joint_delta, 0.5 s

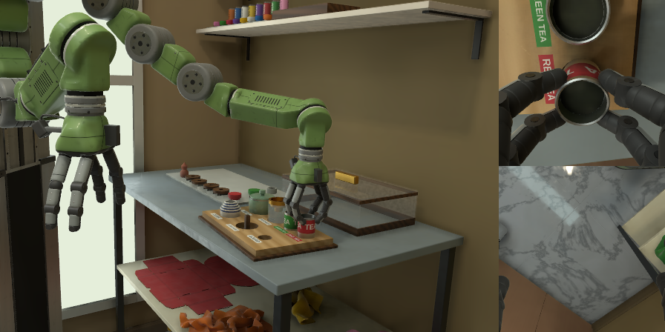R joints 36 -41 72 85 111 159 -15, 323 -373 209, 0 0 -100, 0 100 0, 126, tips 18 -74 147, 18 74 147, -18 74 147, -18 -74 147. L joints -8 46 0 37 147 100 12, 640 121 74, -1 3 -100, 83 55 1, 23, tips 19 20 146, 18 -19 146, -18 -20 146, -18 20 146. Torso joints 842. Base. Camera 706 -1048 429, -18 96 -19, 98 19 3

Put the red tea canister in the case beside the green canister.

L500517482478515467515485t499491497i500514495m500514495r500484494 B500500500
